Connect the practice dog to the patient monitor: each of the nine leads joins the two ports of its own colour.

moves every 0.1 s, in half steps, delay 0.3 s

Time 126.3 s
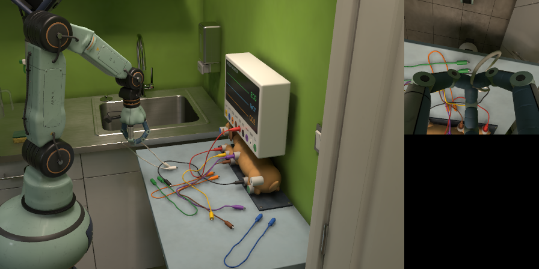C526 R439676615500600499507501600000t500494631i508505632m493504632e395564558

R508434514
R514434516
R520434516
R526434519
R528434519
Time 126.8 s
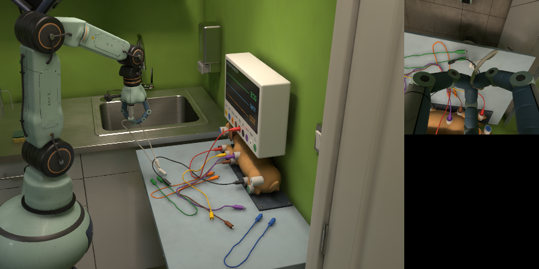C526 R440658619500600499507501600000t500494631i508505632m493504632e391563554

R530432521
R530434521
R528438519
R526442517
R520456512
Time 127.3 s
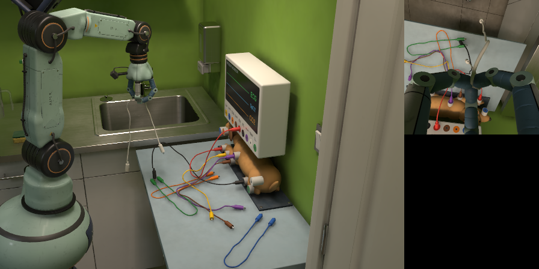C526 R447639624500600499507501600000t500494631i508505632m493504632e393564556

R512472506
R504486502
hold
hold
hold
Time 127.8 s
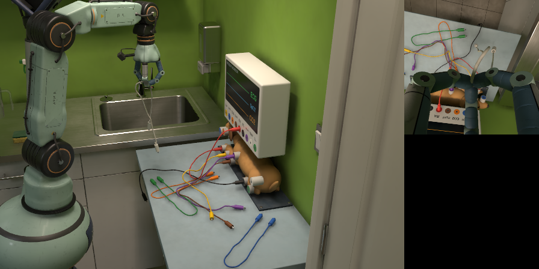C526 R453626628500600499507501600000t500494631i508505632m493504632e397564561

hold
hold
hold
hold
hold
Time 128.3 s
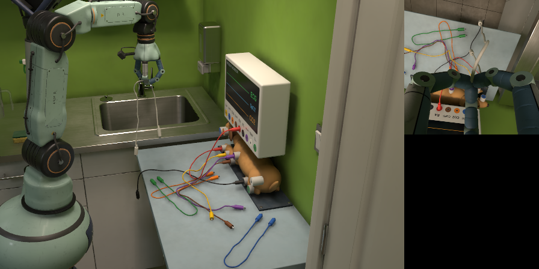C526 R453625628500600499507501600000t500494631i508505632m493504632e397564561

hold
hold
hold
hold
hold
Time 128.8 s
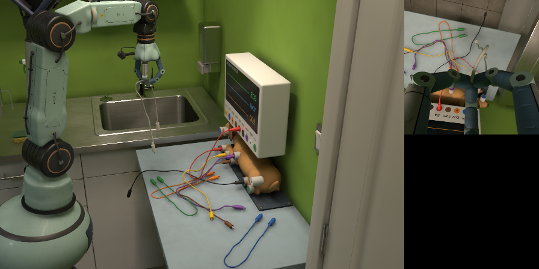C526 R453625628500600499507501600000t500494631i508505632m493504632e397564561

hold
hold
hold
hold
hold
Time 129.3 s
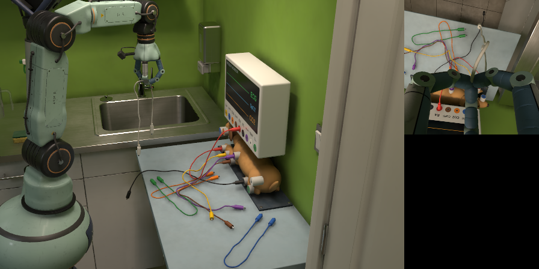C526 R453625628500600499507501600000t500494631i508505632m493504632e397564561

hold
hold
hold
hold
hold
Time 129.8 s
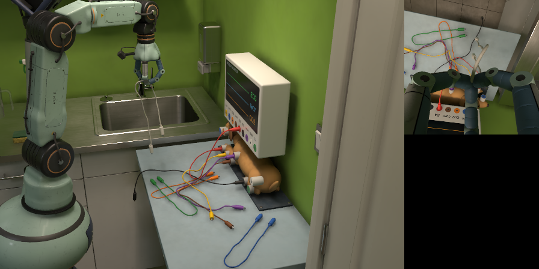C526 R453625628500600499507501600000t500494631i508505632m493504632e397564561

hold
hold
hold
hold
hold
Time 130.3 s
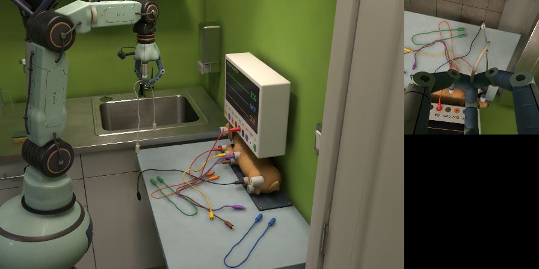C526 R453625628500600499507501600000t500494631i508505632m493504632e397564561

hold
hold
hold
hold
hold
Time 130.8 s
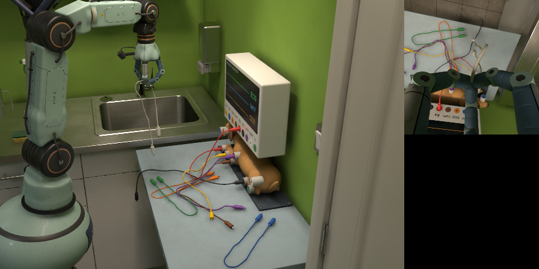C526 R453625628500600499507501600000t500494631i508505632m493504632e397564561

hold
hold
hold
hold
hold
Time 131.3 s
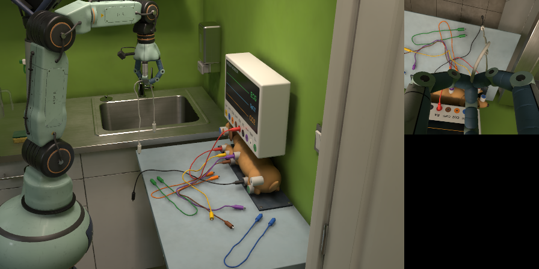C526 R453625628500600499507501600000t500494631i508505632m493504632e397564561

hold
hold
hold
hold
hold
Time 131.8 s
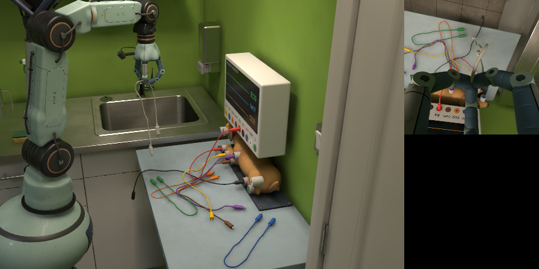C526 R453625628500600499507501600000t500494631i508505632m493504632e397564561

hold
hold
hold
hold
hold
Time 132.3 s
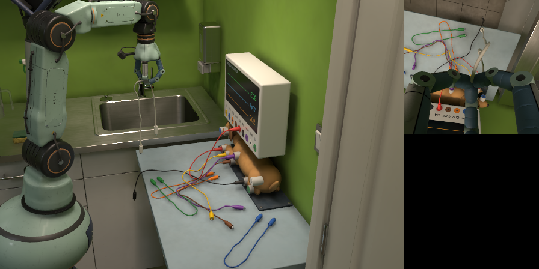C526 R453625628500600499507501600000t500494631i508505632m493504632e397564561

hold
hold
hold
hold
hold
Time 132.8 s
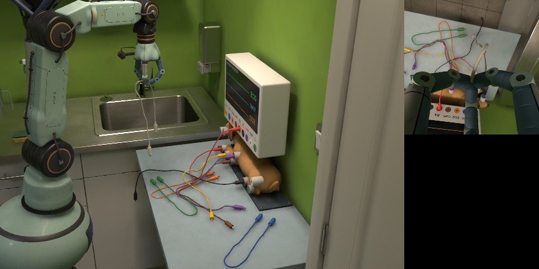C526 R453625628500600499507501600000t500494631i508505632m493504632e397564561

hold
hold
hold
hold
hold
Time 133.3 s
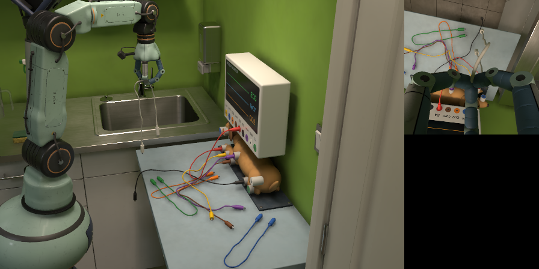C526 R453625628500600499507501600000t500494631i508505632m493504632e397564561

hold
hold
hold
hold
hold
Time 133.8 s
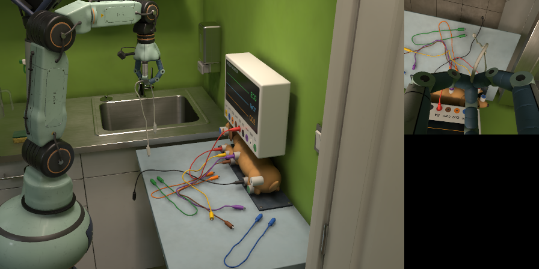C526 R453625628500600499507501600000t500494631i508505632m493504632e397564561

hold
hold
hold
hold
hold
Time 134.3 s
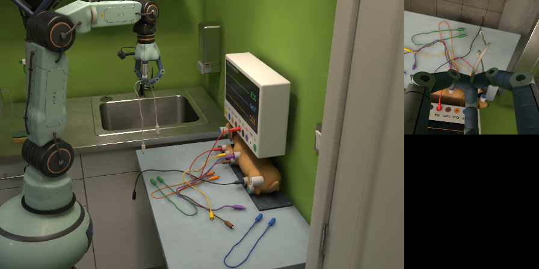C526 R453625628500600499507501600000t500494631i508505632m493504632e397564561

hold
hold
hold
R506500490
R511498476500498500500
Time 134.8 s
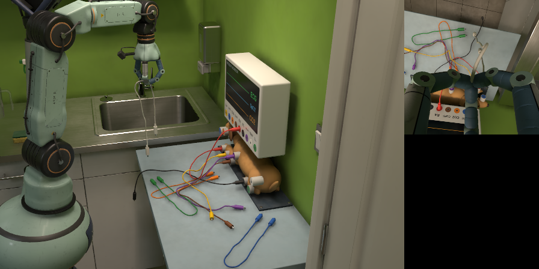C526 R453625628500600499507501600000t500494631i508505632m493504632e397564561

R517498458500496500500
R521498444500492500500
R526498435500492500500
R528496431500492500500
R528496431498490500500
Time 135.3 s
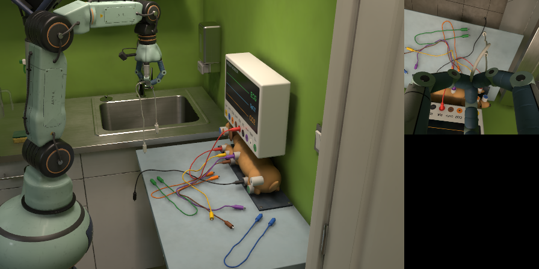C526 R455625623500600500505500600000t500494631i508505632m493504632e395564559

R526498431498490500500
R528498431498492498500
R528496429498492498500
R526498431500490500500
R528500431500490500500
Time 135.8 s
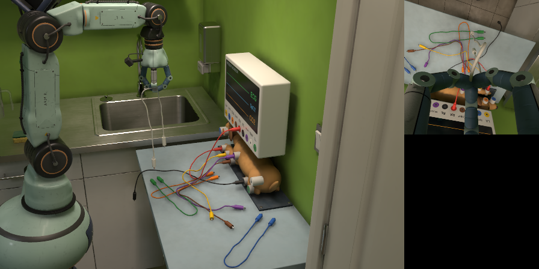C526 R463624604499600500496500600000t500494631i508505632m493504632e390563555

R528500431498490500500
R528500429498490500500
R528502431498490500500
R528502431498490500500
R528502431498488500500
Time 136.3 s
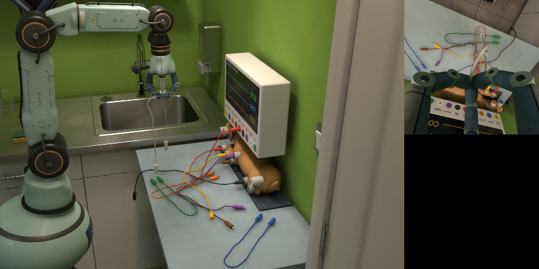C526 R471624584500600500487500599000t500494631i508505632m493504632e388563556

R528502431498488500500
R523506437498490500500
R519510446500492498500
R515518460
R509526474498498500500
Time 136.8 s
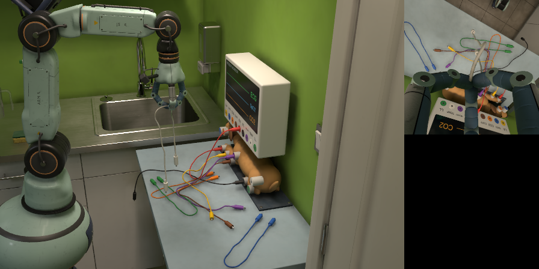C526 R478625565499600500477500597000t500494631i508505632m493504632e391564558

R504530484
R502532488
R502532490
R502534490
R504534490
